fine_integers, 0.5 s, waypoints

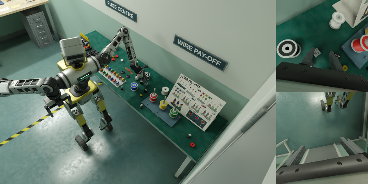R 297 -273 437, 0 0 -100, 0 100 0, 110. L 267 518 93, 44 37 -82, 64 -77 0, 46. Base. Camera 1003 -407 1315, -43 48 -77, 71 71 4
29659,-27346,43681,25,31407,11,11000,26654,51760,9337,-26462,-9597,-8292,4646,0,0,0

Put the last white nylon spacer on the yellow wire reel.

29645,-27366,43669,29,31418,9,11000,26656,51759,8537,-26482,-9527,-8336,4646,-451,-2,0
